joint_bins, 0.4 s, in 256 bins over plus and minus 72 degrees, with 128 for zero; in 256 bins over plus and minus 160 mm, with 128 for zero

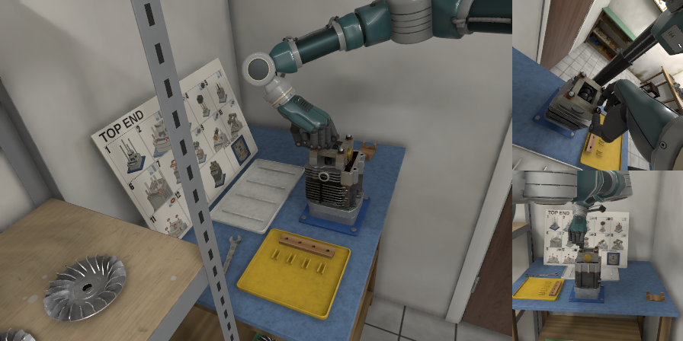R joints 89 28 -106 60 118 -110 -147, 532 -184 1000, -6 -1 -100, -100 2 6, 8, tips 17 31 107, 18 63 108, 6 43 74, -10 40 66, -21 39 59. Torso joints 784. Base. Camera 307 493 1443, 41 -72 -57, -90 -43 -10

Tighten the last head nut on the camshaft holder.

128 128 129 127 129 128 130 1 128 132 128 128 124 128 128 128 128 128 128 128 128 128 128 128 128 128 128
